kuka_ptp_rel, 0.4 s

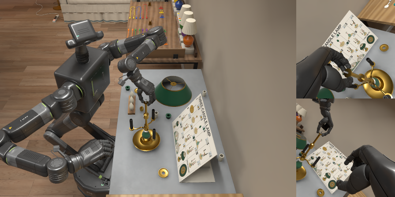R joints 96 113 -90 113 164 -58 -80, 323 -374 340, 36 54 -76, 42 64 65, 28, tips 15 17 124, 15 76 126, 7 44 74, -10 41 66, -21 39 59. L joints 117 15 -87 119 78 -95 101, 374 -34 339, -1 0 -100, -100 4 1, 19, tips 15 -29 124, 24 -63 125, 6 -63 125, -10 -40 66, -21 -39 59. Torso joints 259. Base. Camera 681 -864 1197, -24 69 -69, 94 33 0

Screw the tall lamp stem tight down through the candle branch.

R: PTP_REL {A1 -0.04, A2 -0.08, A3 -0.53, A4 -0.18, A5 0.10, A6 0.02, A7 -0.51}
R: GRIP(27.3)
L: PTP_REL {A1 -8.34, A2 11.79, A3 4.90, A4 0.34, A5 4.68, A6 21.95, A7 -49.39}
L: GRIP(1.0)
L: SET_thumb({thumb_x 1.6, thumb_y -12.6, thumb_z -5.2})
L: SET_index({index_x -1.4, index_y 9.1, index_z -2.8})
L: SET_middle({middle_x 0.0, middle_y 7.1, middle_z -3.4})
L: SET_ring({ring_x 0.1, ring_y 0.2, ring_z -4.2})
L: SET_little({little_x 0.7, little_y -0.8, little_z -5.0})
SET_torso({t1 2.1})
